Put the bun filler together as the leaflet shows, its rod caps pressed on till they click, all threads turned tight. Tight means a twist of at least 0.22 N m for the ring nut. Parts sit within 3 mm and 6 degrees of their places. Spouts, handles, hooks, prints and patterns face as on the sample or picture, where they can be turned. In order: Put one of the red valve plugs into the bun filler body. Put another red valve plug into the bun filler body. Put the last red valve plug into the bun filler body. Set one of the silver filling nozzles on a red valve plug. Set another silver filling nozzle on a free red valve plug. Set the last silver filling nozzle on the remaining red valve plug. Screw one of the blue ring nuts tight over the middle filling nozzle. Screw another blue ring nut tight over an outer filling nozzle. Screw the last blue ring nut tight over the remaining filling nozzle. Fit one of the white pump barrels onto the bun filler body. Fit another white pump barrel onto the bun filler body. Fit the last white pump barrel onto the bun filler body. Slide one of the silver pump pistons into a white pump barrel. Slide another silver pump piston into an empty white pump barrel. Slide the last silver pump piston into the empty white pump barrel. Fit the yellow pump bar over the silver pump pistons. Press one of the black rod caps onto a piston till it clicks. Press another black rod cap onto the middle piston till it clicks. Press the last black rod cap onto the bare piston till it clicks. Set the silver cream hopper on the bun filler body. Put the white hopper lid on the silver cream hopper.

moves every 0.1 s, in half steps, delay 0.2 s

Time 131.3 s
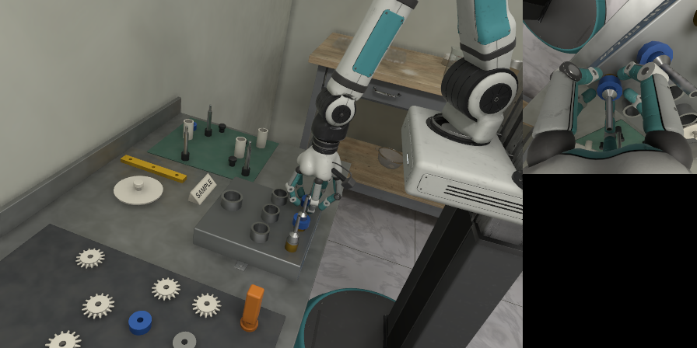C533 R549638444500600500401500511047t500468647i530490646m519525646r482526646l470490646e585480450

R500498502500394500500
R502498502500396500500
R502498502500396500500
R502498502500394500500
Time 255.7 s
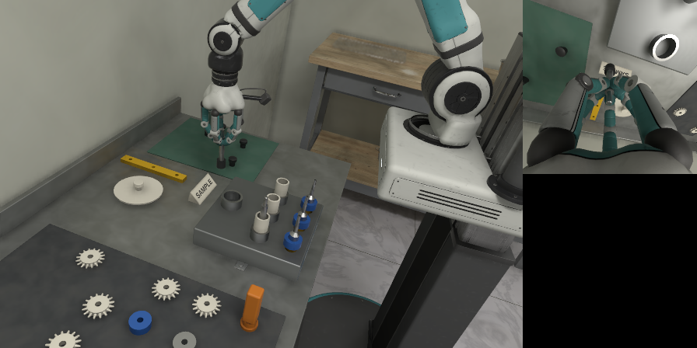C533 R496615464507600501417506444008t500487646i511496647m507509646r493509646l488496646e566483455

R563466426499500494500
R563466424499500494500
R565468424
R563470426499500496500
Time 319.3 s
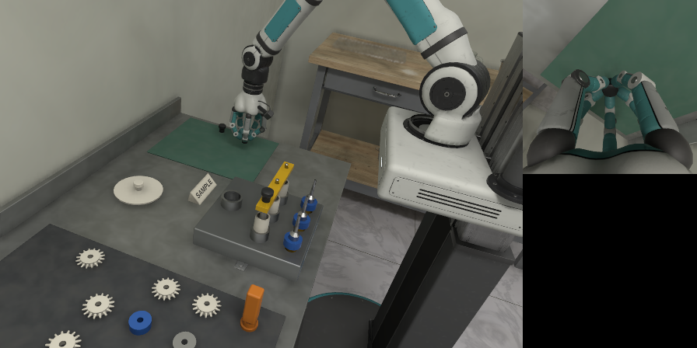C533 R509642523499600500407500536019t500484644i516495646m511515646r489515646l484495646e560496486

R519460403
R520458405
R520458405500502500500t500532473i454515451m471462450r529461450l546515451
R520460405
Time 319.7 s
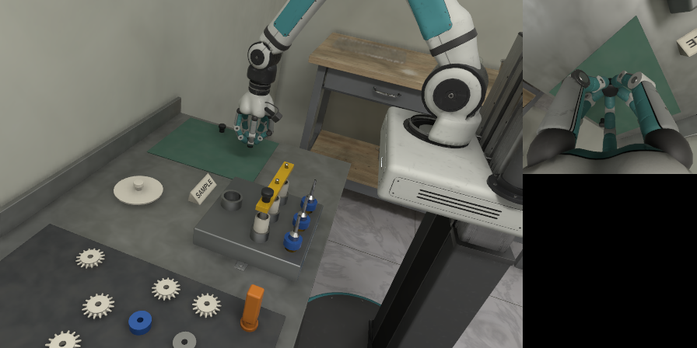C533 R512633503499600500406499535019t500484644i516495646m511514646r489515646l484495646e566486473

R518460406
R518460406498500498500
R520460405
R520460405498502500500
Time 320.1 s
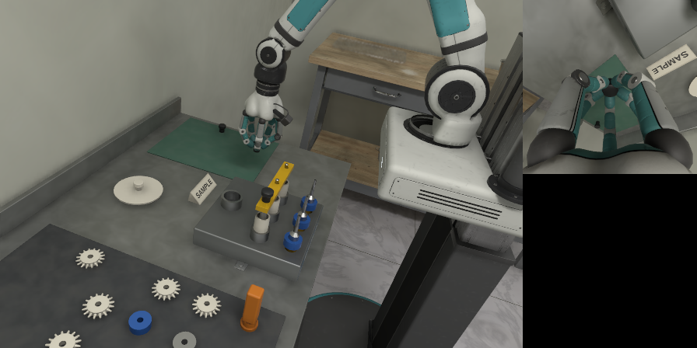C533 R517623479500600501407499536019t500484644i516496646m510515646r489515646l484495646e574479461

R518458406498502500500
R518458406
R520460405
R520460407
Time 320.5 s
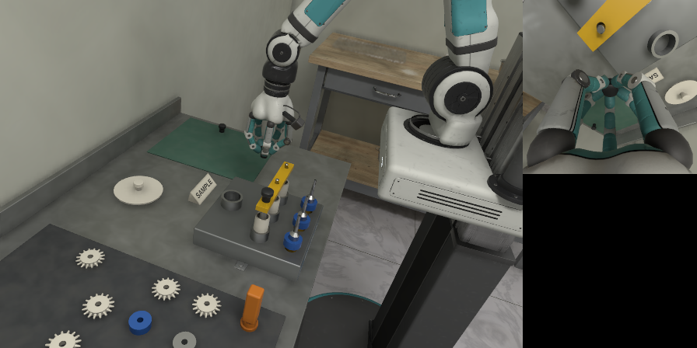C533 R520616461500600501407499537019t500484644i516496646m510515646r489515646l484495646e585474452

R519460410
R517464418r530461449l545515451
R513472431
R509492457498502500500
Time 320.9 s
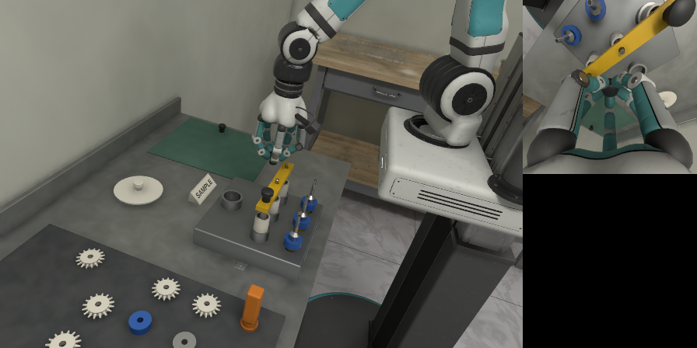C533 R524608441499600501407499537019t500484644i516496646m510515646r489515646l484495646e595471448

R504510481
R501512496498500498500
hold
hold
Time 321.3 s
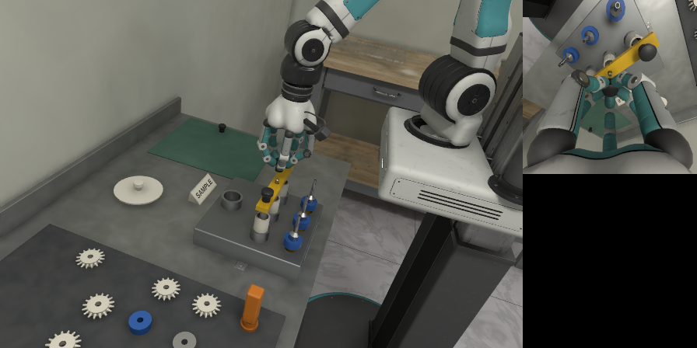C533 R525607433499600500407499538019t500484644i516496646m511515646r489515646l484496646e595471446

hold
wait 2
R503500503
Rt500531474i455515452m471461449r530461448
hold
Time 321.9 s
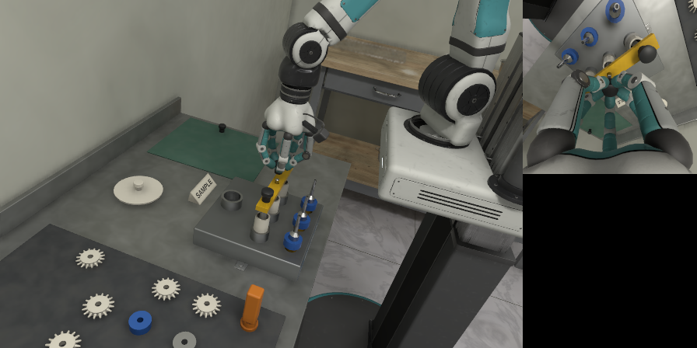C533 R525607433500600500407500538019t500484644i516496646m511515646r489515646l484496646e595471446

R500498502
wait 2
R504504501503500503500
R504508499505500505500
R504510499
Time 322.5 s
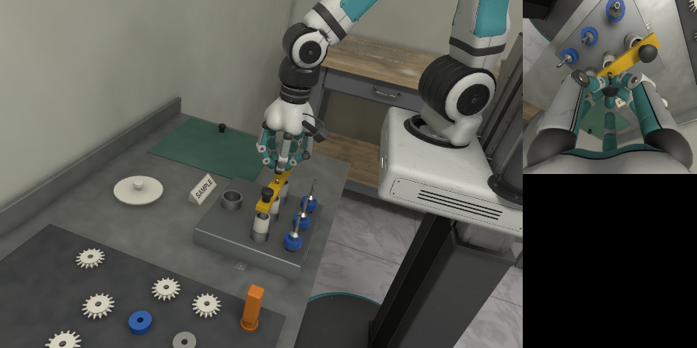C533 R525607433500600500407500538019t500484644i516496646m511515646r489515646l484496646e595471446

R502510502500500502500m471462448
R503510503
R503508503
R500510502
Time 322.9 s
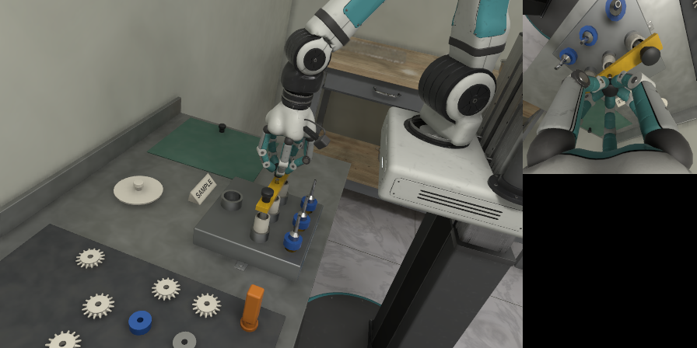C533 R526610433497600502407497538019t500484644i516496646m511515646r489515646l484496646e594472446

R500510502
R502510502
R502510502
R502510502
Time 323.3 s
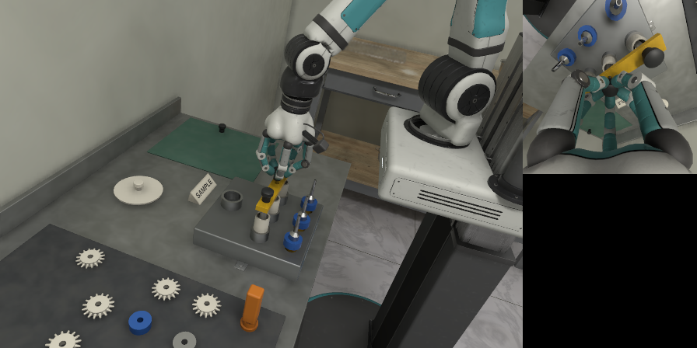C533 R525612433497600502407497538019t500484644i516496646m511515645r489515646l484496646e591472445

R502510502t500531475i455516453r530461447
R502506502
hold
hold
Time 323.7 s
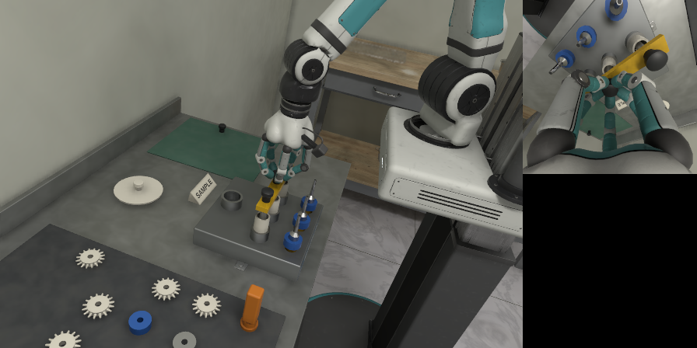C533 R525614433497600502407497538019t500484644i516496646m511515645r489515646l484496646e590472445

R502508502m470462447l545516452
R502510502
R502514502
R503516503m471462448r530462448
R503518503t500533472i454514449m472461452r528461451l546513450
R503520503
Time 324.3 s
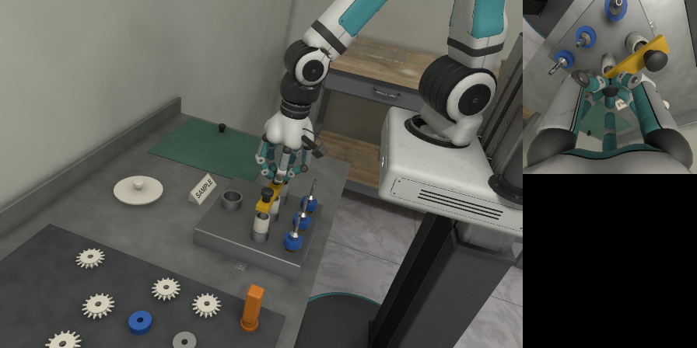C533 R525614433497600502407496538019t500485644i516496646m510515645r489515646l484496646e589473445

hold
hold
R503512503
R505506503
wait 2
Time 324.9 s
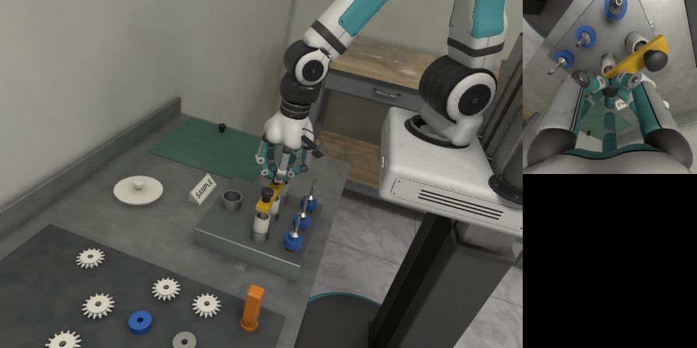C533 R525614433497600502407496538019t500485644i515496645m511515645r489515646l484495645e590473445

R503504503
R503502503t500526480i461512465m477468467r524467466l539512466
Rt500510494i484505491m491487491r510487491l516505491
R502502502t500499500i499500500m500499500r500499500l501500500
Ri500501500m500501500r500501500l500500499
Ri500500499l500500499
Rt500500499i500500499m500500499r500500499l500500499
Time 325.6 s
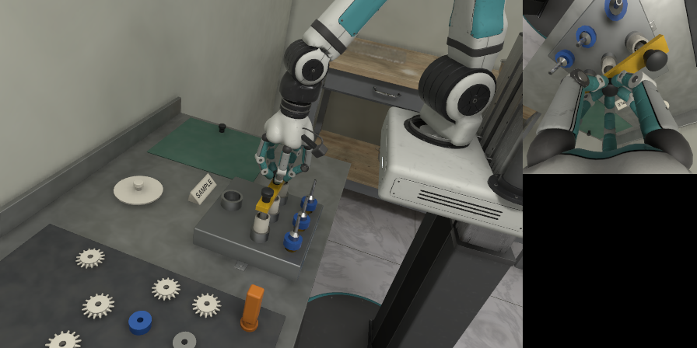C533 R525614433497600502407497538024t500482645i518495646m512517646r488517647l481495646e590472445

Rt500498499i502499499m501501499r499501499l499499499
Rt500493500i507497500m504505500r497505500l493498500
Rt500490501i509497500m505506500r496506500l492497500
Rt500493502i507498501m503504501r497504501l494498501
R502496502t500498502i503499501l498499501
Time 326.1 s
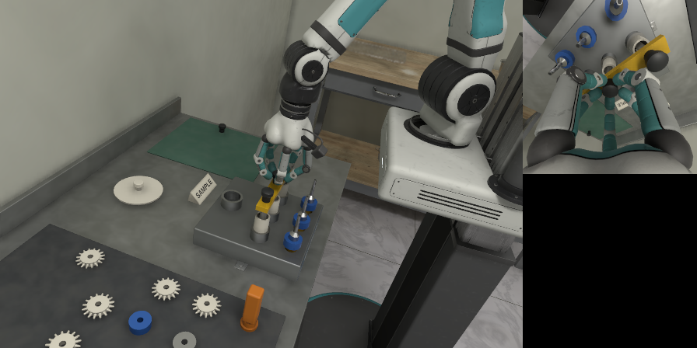C533 R525615433497600502407497538034t500476645i523493646m515520646r485520646l476493646e590473445

R503478503t500500501
R500460510
R490456539
R479468572
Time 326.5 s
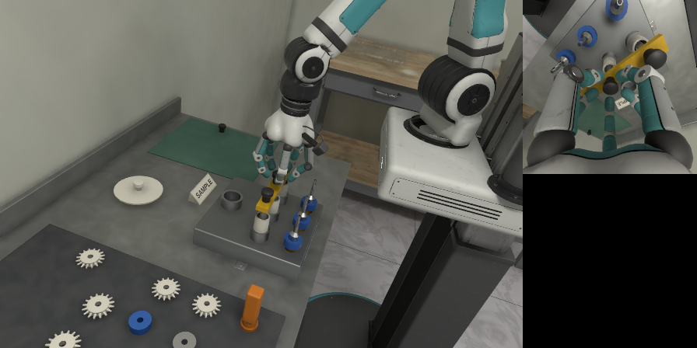C533 R525611434497600502407497538039t500473646i526492647m516522647r484522647l474492647e593472446

R471492592500500498500
R469514601
R468526605
R469528607
